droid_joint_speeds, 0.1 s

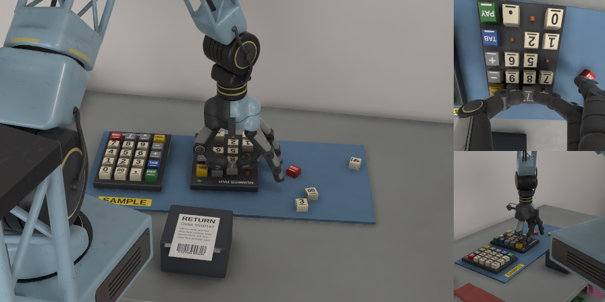R joints -11 47 -17 113 27 23 41, 657 -38 50, 1 -4 -100, 39 -92 4, 15, tips 0 -22 159, 30 95 176, 0 16 161, -30 95 176. Torso joints 580. Camera -520 -524 998, 75 32 -58, 41 -91 3

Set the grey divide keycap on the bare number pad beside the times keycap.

[0.00, 0.02, 0.01, -0.01, 0.00, 0.00, 0.00, 1.00, 0.000, 0.000, 0.000, 0.000, 0.000, 0.000, 0.000, 0.000, 0.000, 0.000, 0.000, 0.000, 0.000]
